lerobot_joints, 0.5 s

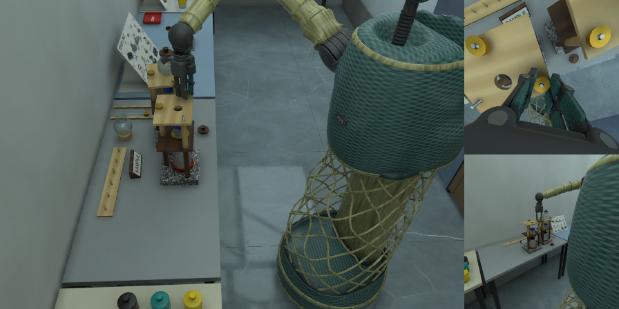R joints 153 62 21 118 -72 -71 95, 608 -431 1097, 0 0 -100, -85 -52 0, 25. Torso joints 715. Base. Camera 993 786 1972, -32 -65 -69, -91 42 2
{"j1.pos": 152.6, "j2.pos": 61.6, "j3.pos": 20.8, "j4.pos": 117.8, "j5.pos": -71.5, "j6.pos": -70.7, "j7.pos": 94.8, "grip.pos": 22, "t1.pos": 715.0, "forward.pos": 0.0, "left.pos": 0.0, "turn_left.pos": 0.0}

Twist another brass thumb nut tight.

{"j1.pos": 155.1, "j2.pos": 57.9, "j3.pos": 15.8, "j4.pos": 117.6, "j5.pos": -68.5, "j6.pos": -66.8, "j7.pos": 140.6, "grip.pos": 35, "t1.pos": 714.3, "forward.pos": 0.0, "left.pos": 0.0, "turn_left.pos": 0.0}
